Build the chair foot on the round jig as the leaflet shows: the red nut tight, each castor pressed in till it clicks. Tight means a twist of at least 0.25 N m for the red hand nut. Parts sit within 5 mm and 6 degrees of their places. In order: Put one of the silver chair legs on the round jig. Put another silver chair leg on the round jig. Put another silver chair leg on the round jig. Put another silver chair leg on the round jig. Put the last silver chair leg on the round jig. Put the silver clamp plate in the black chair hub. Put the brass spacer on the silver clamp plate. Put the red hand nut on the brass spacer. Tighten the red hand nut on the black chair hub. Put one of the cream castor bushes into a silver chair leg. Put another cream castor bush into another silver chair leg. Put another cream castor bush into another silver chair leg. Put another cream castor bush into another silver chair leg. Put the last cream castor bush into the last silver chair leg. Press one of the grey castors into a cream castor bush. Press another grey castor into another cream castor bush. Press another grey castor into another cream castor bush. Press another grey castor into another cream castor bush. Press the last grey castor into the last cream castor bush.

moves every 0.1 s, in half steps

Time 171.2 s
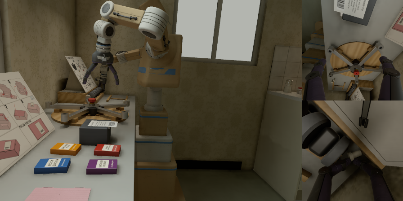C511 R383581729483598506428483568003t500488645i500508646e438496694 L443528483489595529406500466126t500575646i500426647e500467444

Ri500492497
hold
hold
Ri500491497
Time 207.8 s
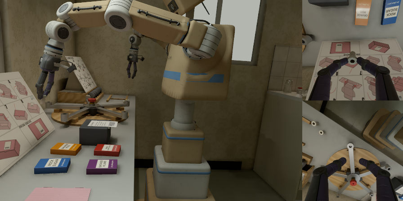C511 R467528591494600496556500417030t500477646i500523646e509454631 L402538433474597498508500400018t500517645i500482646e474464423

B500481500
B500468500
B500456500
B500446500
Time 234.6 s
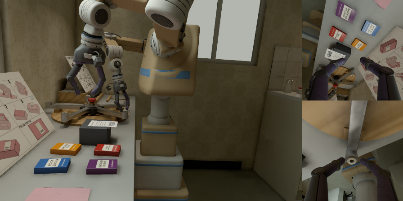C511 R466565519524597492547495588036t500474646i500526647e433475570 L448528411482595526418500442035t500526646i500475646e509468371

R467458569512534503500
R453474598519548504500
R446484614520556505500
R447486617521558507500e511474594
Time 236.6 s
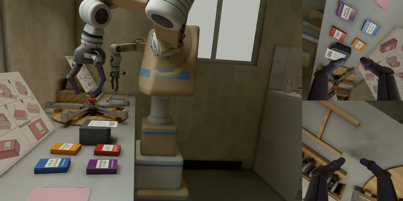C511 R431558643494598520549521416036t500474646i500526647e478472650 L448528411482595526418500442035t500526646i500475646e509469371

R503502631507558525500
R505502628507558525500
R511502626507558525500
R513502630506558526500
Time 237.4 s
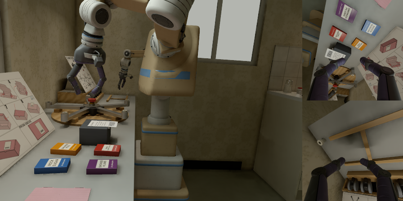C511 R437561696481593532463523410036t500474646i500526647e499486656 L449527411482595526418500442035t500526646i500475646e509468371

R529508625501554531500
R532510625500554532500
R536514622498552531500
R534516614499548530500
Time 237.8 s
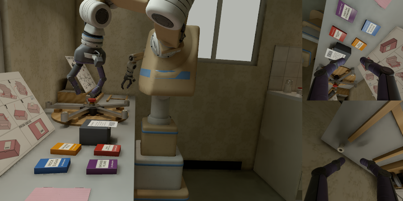C511 R444565722475589537428508431036t500474646i500526647e497485656 L449527411482595526418500442035t500526646i500475646e508468371

R526518591500538523500
R517520563502526517500e454526487
R508514530501512510500e477530492
Re494518494
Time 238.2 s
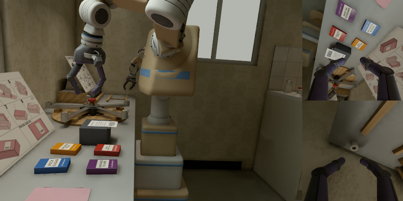C511 R448569733473587541417500444036t500474646i500526647e488488654 L448527411482595526418500442035t500526646i500475646e508468371

hold
hold
hold
hold
R500496496
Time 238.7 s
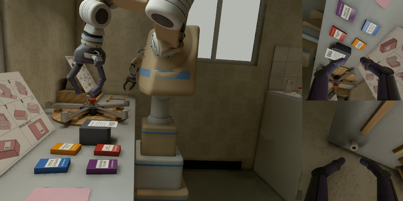C511 R447569733472587541417500444036t500474646i500526647e488489654 L448527411482595525418500442035t500526646i500475646e508468371

R501496494
hold
hold
hold
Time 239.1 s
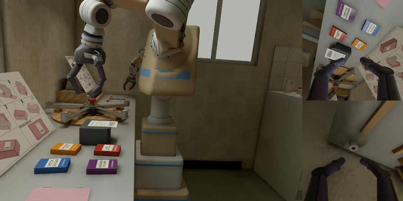C511 R447569732472587541417500444036t500474646i500526647e488488654 L448527411482595525418500442035t500526646i500475646e508468371

R504516493
R507536488
R506544490
R504540493
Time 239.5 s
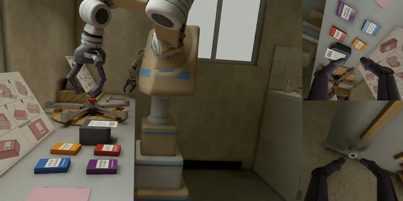C511 R448576731472587541417500444036t500474646i500526647e488491654 L449527411482595526418500442035t500526646i500475646e508468371

R502522497
hold
hold
Rt500506500i500494500
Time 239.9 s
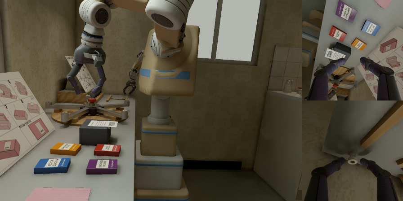C511 R448579731472587541417500444036t500474646i500526647e487493653 L448527411482595525418500442035t500526646i500475646e508468371

Rt500502500i500498500
Rt500505499i500493498
Rt500505500i500495500
hold
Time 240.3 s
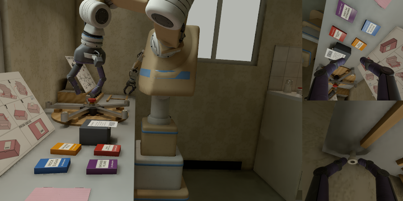C511 R448579731472587541417500444024t500479646i500520646e487493653 L448527411482595525418500442035t500526646i500475646e508468371

Rt500504500i500497501
Rt500501499i500498499
Rt500504498i500493497
Rt500507497i500488495
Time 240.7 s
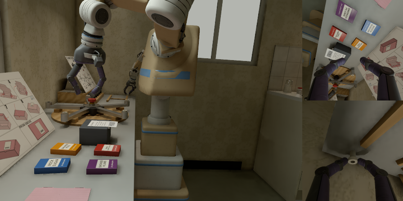C511 R448579731472587541417500444021t500481646i500518646e487493653 L448527411482595525418500442035t500526646i500475646e508468371

Rt500508497i500488496
Rt500508497
hold
hold
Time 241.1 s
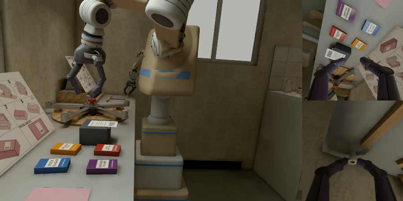C511 R448579731472587541417500444019t500482645i500517646e487493653 L448527411482595525418500442035t500526646i500475646e508468371

R498464492502498501500
R491434476502496501500
R477426443497490501500
R460432413498484499500e570470510 Le502498501
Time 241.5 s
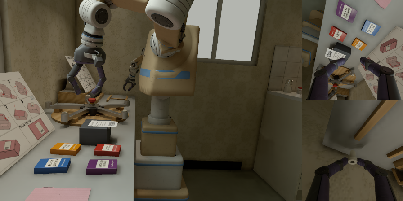C511 R445569726470586541419500441019t500482645i500517646e496485656 L449527411482595525418500442035t500526646i500475646e508468371

R449440397498482499500
R446448393501482498500
R443460391500480500500
R441468386498480499500
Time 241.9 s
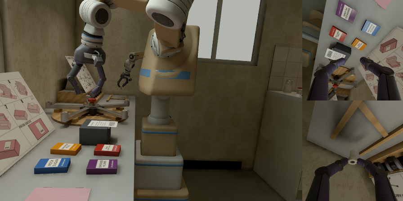C511 R433559703465586537428501431019t500482645i500517646e505482656 L448528411482595525418500442035t500526646i500475646e508468371

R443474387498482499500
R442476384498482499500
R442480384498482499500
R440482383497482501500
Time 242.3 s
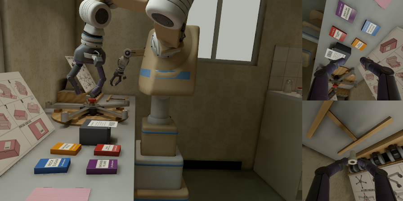C511 R421554680461587532437501422019t500482645i500517646e501482656 L448528411482595525418500442035t500526646i500475646e508468371

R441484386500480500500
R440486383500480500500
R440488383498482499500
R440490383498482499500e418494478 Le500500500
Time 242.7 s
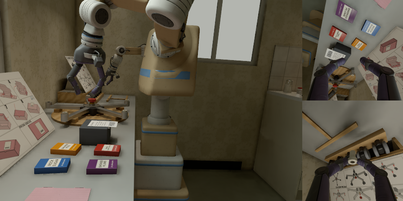C511 R408552655457587526449501414019t500482645i500517646e487482654 L448528411482595525418500442035t500526646i500475646e509468371

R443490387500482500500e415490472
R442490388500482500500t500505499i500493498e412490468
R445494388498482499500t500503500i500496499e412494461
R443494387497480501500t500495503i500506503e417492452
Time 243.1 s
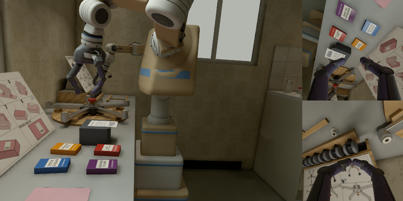C511 R395551631454587520460501408000t500490643i500506642e469480647 L448528411482595525418500442035t500526646i500475646e509468371

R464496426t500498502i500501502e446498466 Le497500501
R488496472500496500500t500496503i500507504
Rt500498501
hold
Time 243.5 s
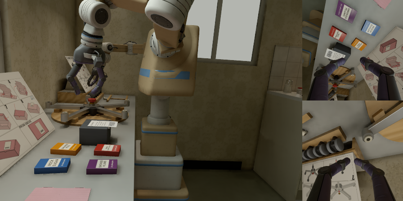C511 R390550621454587518465501406010t500486646i500512646e462480643 L448528411482595526418500442035t500526646i500475646e509469371

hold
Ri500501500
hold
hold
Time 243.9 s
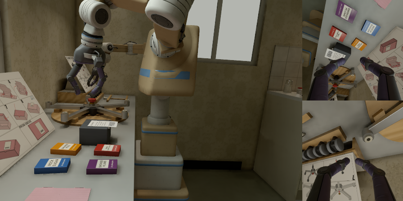C511 R390551621454587518465500406012t500485646i500514647e462480643 L448528411482595526418500442035t500526646i500475646e509468371

hold
hold
R519472499489516496500t500491500i500510500e499478497
R539448500478534490500t500488500i500512500e506460501
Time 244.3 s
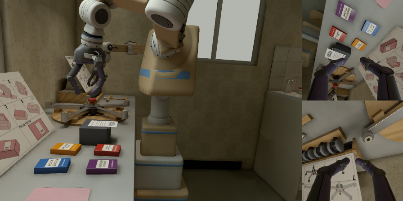C511 R391549621455588517462498408016t500483646i500516647e463478643 L448528411482595526418500442035t500526646i500475646e509469371

R566444501468554484500e512446503
R587458501464566479500e520446505
R600472502464574475500e527448506
R602484503466576471500e533456510
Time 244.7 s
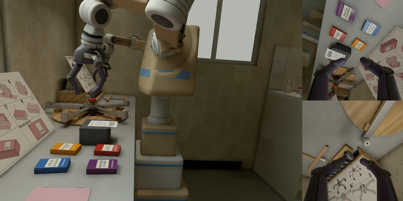C511 R408540621473596510425486435036t500473646i500526647e468468645 L449528411482595526418500442035t500526646i500475646e509469371

R600494502471576470500e529458505
R596504502477574471500e527472506
R577514503484562475500e518490505
R556520502489544480500
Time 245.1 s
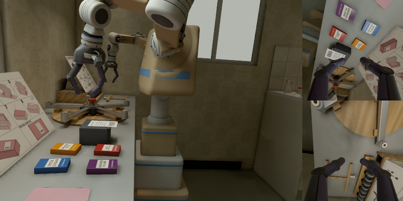C511 R427541621494600502402495482036t500473646i500526647e475463647 L449528411482595526418500442035t500526646i500475646e509468371

R531514502494524487500
hold
hold
R503498499501500498500
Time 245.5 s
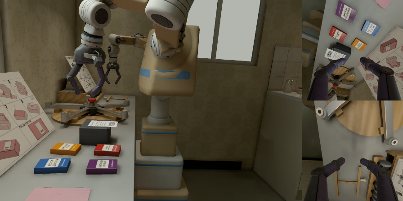C511 R431543621500600500400500493036t500473646i500526647e475464648 L448528411482595526418500442035t500526646i500475646e509468371

hold
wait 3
R502498501
R503498502
hold
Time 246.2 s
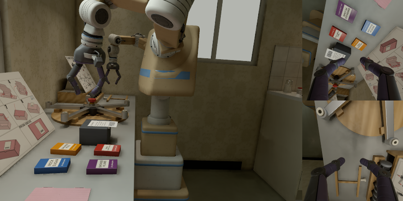C511 R431544621501600500400501493036t500473646i500526647e475464647 L448528411482595526418500442035t500526646i500475646e509468371

hold
hold
B500497500
B500486500
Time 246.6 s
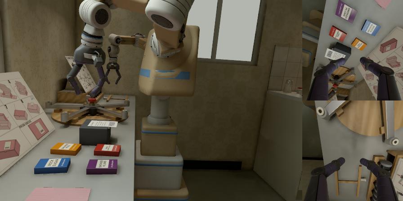C511 R431543622500600500400501493036t500473646i500526647e475464648 L448528412482595526418500442035t500526646i500475646e509468372

B501472500
B501459500
B501449500
B501442500
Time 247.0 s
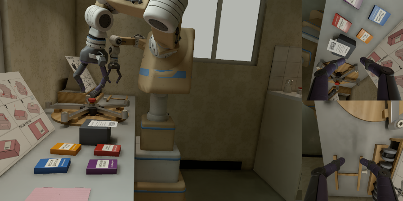C511 R429544641501600500400501493036t500473646i500526647e474464664 L447527431482595525418500443035t500526646i500475646e507468388

B501439500
B501441500
B501448500
B501457499
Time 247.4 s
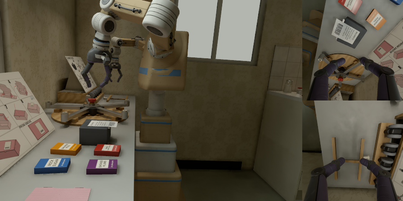C511 R427544665501600500400501493036t500473646i500526647e471464688 L445527455482595525418500442035t500526646i500475646e505469412

B500469499
B500484500
hold
hold
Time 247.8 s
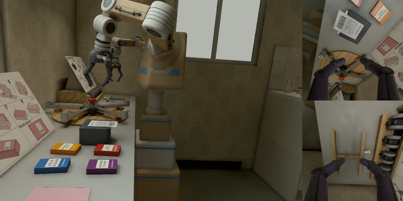C511 R427543670500600500400500493036t500473646i500526647e471464696 L444528460482595526418500443035t500526646i500475646e505469420

hold
hold
hold
hold
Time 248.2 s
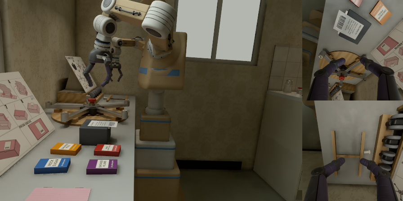C511 R427544671501600500400501493036t500473646i500526647e471464696 L444527460482595526418500443035t500526646i500475646e504468420

hold
R482492503500466496500 L479480516i500499500
R461488508502430489500 L454466536498498499500e452438519
R446498510499412486500 L425466558e419424537
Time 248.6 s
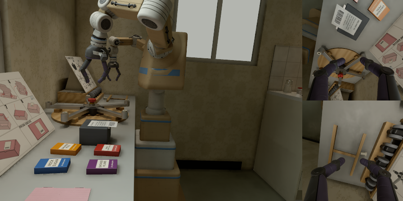C511 R422542671505600501408505462036t500473646i500526647e466461693 L438524465483595524419500442036t500526646i500474646e500462422

R446512510497408485500 L408478576498498499500
R447524511495408485500 L398488585500498500500e391444562
R452534512495410485500e428498433 L400496586500496500500e390466566
R456546509492410486500 L399506583
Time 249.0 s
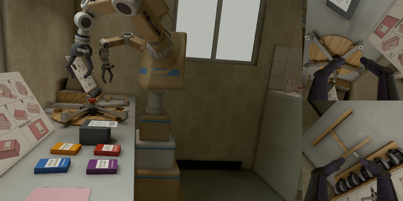C511 R410549674516599504451511413036t500473646i500526647e451459680 L417522482484596523420501440036t500526646i500474646e477449435

R459558507488410484500 L399512583501496503500
R466578506487412483500e431564431 L399520580499496502500
R474588506486416485500e438590435 L399526580499496502500
R485586503486432488500e453594441 L402538578499496502500
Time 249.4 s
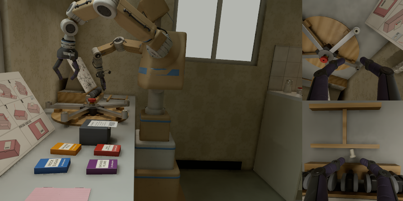C511 R403566675525597506511504401036t500473646i500526647e437471666 L395528499485596522421501439036t500526646i500474646e456448454

R496570500491450492500e471576454 L409550574
R503538499496472495500e486544469 L419568564499496502500
Re493514484 L434578550
R505498499 L459580532
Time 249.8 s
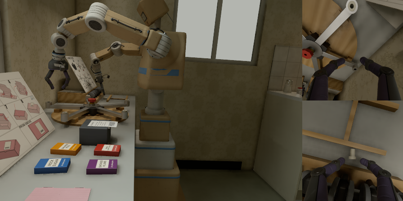C511 R403573675528596508528500404036t500473646i500526647e433480660 L379543512486597521422502438036t500526646i500474646e442459475

L479562513
L493538500
hold
L502498497
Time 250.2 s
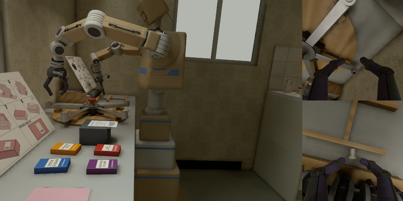C511 R403573675527596508528500404036t500473646i500526647e433480660 L377550513484597521422501437036t500526646i500474646e439466479

hold
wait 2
R506496497 L505498496
R507496495 L504498493
hold
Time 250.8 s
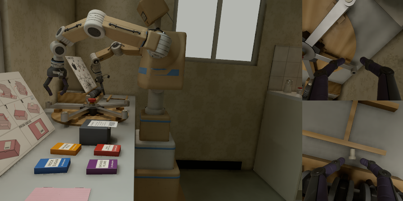C511 R403573675527596508528500404036t500473646i500526647e433480660 L377550513484597521422501437036t500526646i500474646e440465478

hold
hold
R504518500501502498500
R504540500500504496500e481572452
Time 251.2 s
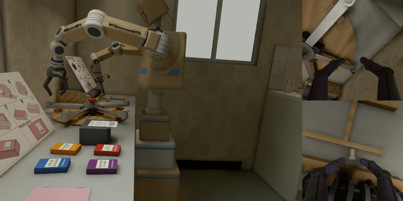C511 R403575675528596508527500404036t500473646i500526647e433482659 L377550512484597521422501437036t500526646i500474646e440465478

R504550500e486586448
R505542496e495570460
R506522497502500501500e498540476
R506506497 L505496499
